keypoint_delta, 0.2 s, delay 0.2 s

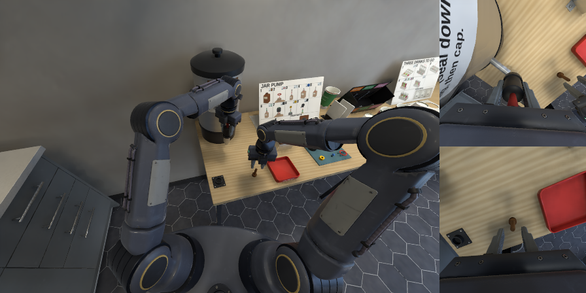R 177 584 373, 0 100 0, 100 0 -6, 35. L 36 496 515, 0 100 0, 76 0 -65, 36. Base. Camera 672, 0 77 64, 100 0 0

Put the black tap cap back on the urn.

R500500500 L501503501457499490544500510 B500500500
